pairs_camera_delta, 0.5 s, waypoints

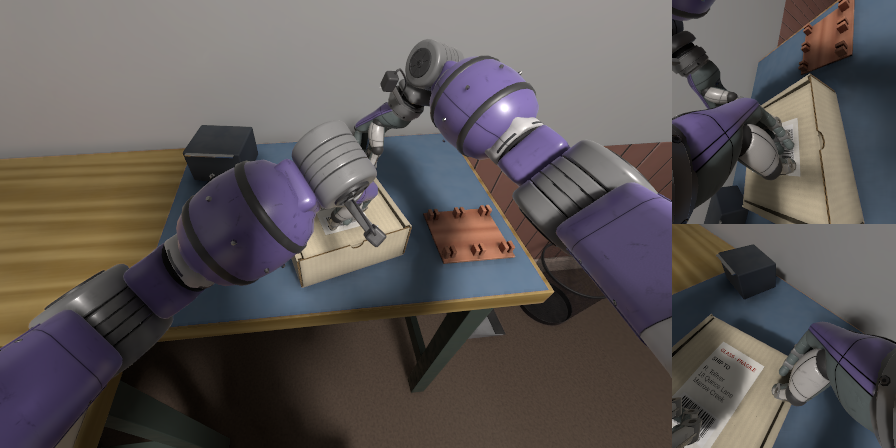R 53 -112 622, -19 91 37, -50 -41 76, 6, tips 15 31 124, 15 61 126, 6 43 74, -10 40 66. L 6 -8 531, -35 49 80, -63 51 -59, 13, tips 15 -32 124, 25 -60 125, 6 -61 125, -10 -40 66. Base. Camera 495, 0 -67 -75

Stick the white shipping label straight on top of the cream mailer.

R: position x=+1 y=+3 z=+3 rotation rx=-0.4 ry=+0.6 rz=+0.2 grip=+3 thumb thumb_x=+0 thumb_y=+0 thumb_z=+0 index index_x=-1 index_y=+6 index_z=+1 middle middle_x=+0 middle_y=+0 middle_z=-1 ring ring_x=+0 ring_y=+0 ring_z=+0 | L: position x=-17 y=-30 z=+29 rotation rx=+0.0 ry=-0.4 rz=+0.2 grip=+2 thumb thumb_x=+0 thumb_y=-1 thumb_z=+0 index index_x=+0 index_y=-3 index_z=+1 middle middle_x=+0 middle_y=+0 middle_z=+0 ring ring_x=+0 ring_y=+0 ring_z=+0 | base forward=+0 left=+0 turn_left=+0.0
